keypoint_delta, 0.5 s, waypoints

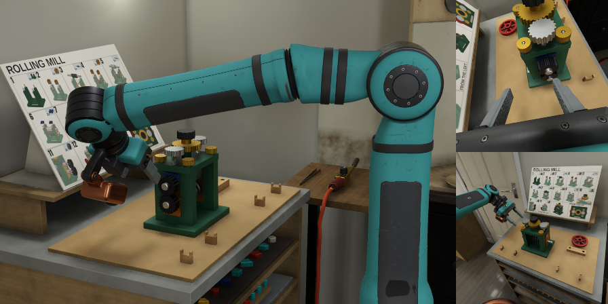R -185 424 1367, 29 70 65, 90 4 -44, 68. Camera 576, 0 27 96, 100 0 0

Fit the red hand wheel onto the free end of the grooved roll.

R479441638467484522492535473
